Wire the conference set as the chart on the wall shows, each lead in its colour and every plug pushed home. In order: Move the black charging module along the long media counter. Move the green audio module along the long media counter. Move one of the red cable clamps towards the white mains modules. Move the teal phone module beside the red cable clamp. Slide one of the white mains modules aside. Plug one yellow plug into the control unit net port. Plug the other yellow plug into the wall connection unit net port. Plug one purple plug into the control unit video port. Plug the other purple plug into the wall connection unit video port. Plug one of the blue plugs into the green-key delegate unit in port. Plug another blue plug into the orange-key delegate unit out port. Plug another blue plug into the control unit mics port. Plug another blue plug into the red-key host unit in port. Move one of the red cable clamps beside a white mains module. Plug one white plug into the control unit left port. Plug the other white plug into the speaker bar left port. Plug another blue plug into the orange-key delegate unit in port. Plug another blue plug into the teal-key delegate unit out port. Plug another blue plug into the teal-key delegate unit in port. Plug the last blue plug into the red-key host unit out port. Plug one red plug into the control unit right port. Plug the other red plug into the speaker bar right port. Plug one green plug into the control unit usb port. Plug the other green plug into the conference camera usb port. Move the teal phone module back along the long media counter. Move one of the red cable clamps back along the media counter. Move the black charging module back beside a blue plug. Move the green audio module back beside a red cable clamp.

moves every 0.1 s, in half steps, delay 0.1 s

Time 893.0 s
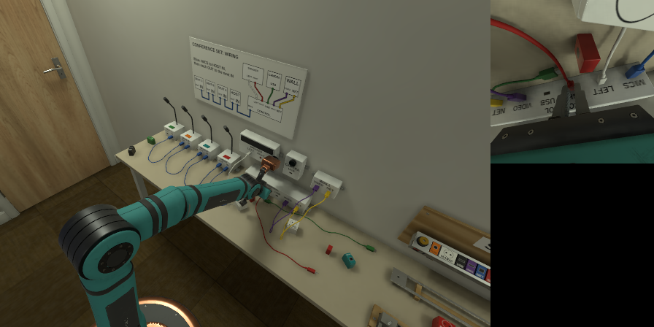C541 R540710449543571556421499561011

hold
hold
R499496497
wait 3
R498496499500500500515
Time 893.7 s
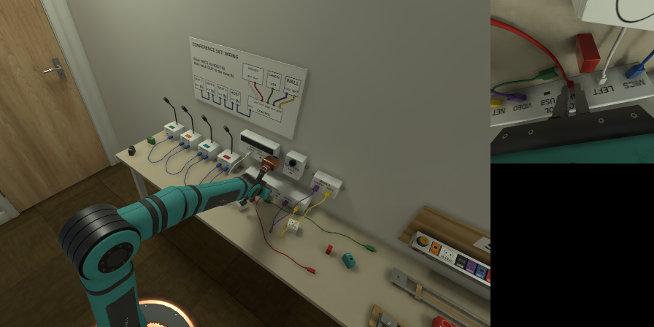C541 R540710449543571556421499561011

hold
hold
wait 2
R496490494501500498500
R491476489
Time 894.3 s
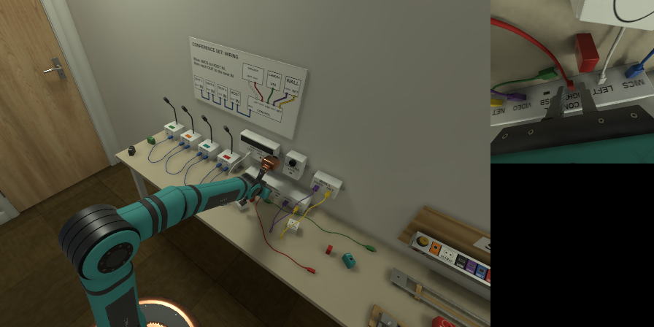C541 R540710449543571556421499561026

R486452470501502498500
R483430448502506501500
R486416420502514501500
R492410394503522499500
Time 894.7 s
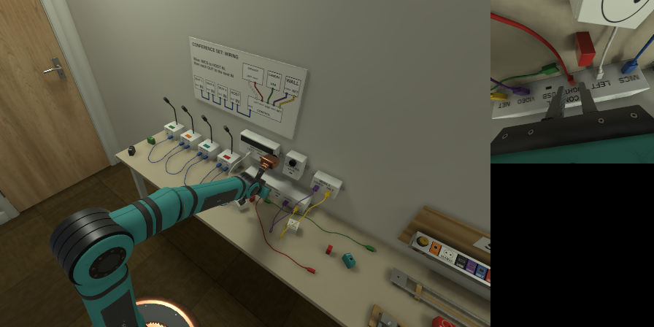C541 R539705446543570556421499562026

R500412376501530498500
R508416364501536498506
R518424359501540498500
R527436351501546498500
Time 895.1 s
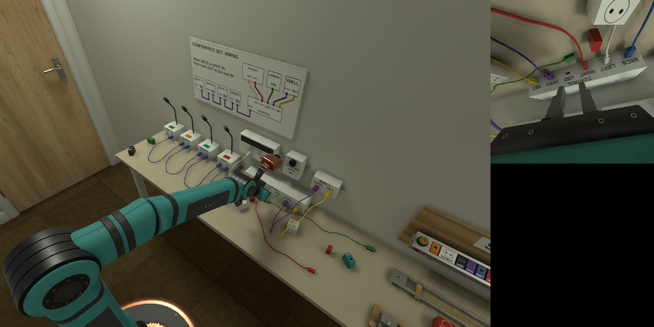C541 R538692429550570551430499571029

R537450348501550498500
R545464347499552497500
R554478347499554497500
R559488349498554499500
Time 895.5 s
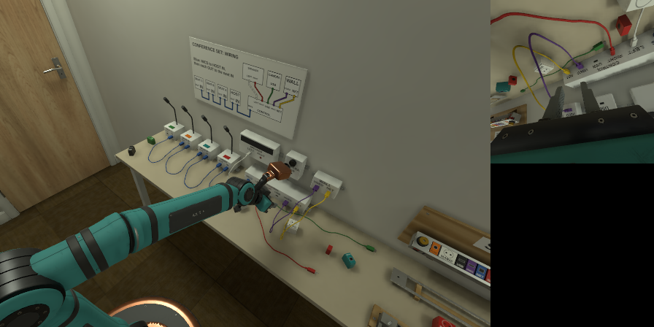C541 R543683407562569538449498586032

R562500354499556497500
R563508356499556497500
R567522364499556497500
R573536370499556497500
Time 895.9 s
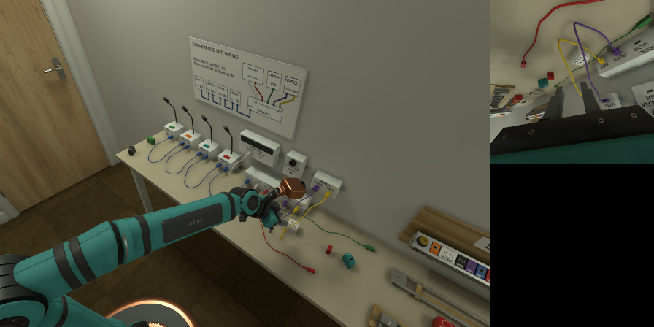C541 R552683385570569520474498597032

R579556385499554497500
R585576399499554497500
R583588418498548499500
R576592434498542499500
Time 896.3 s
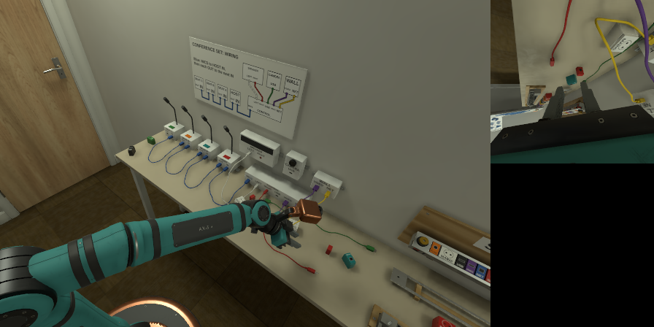C541 R563690367573568500502498600032

R557580453498532499500
R537560470
R518538483498512499500
R509524492
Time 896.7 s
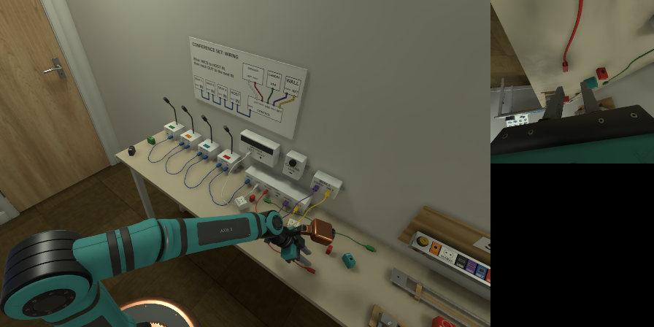C541 R574702358572568485521499598032

R504512495
hold
hold
R498500499
